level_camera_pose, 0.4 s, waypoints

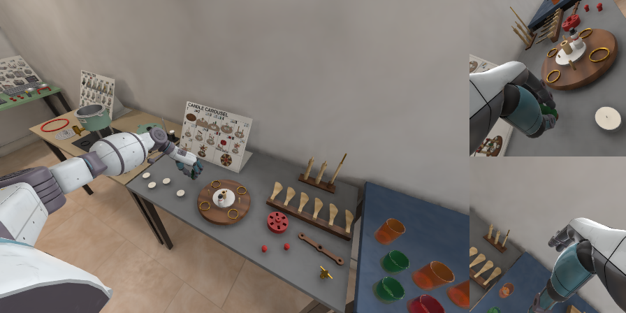R 554 223 296, 0 100 0, 31 0 95, 119, tips 21 -14 152, 30 130 154, 6 130 155. L -215 719 665, 10 99 5, -99 10 5, 10, tips 22 -44 152, 33 -73 154, 9 -76 155. Base. Head 18 42. Camera 1555, 0 67 74, 100 0 0
R639556324500600500531500595119t500500500i500500500m500500500 L446680416510599505401510505010t500500500i500500500m500500500 B500500500 E500500

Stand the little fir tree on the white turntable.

L448678415510599506401510505000t502483494i498508497m499513494
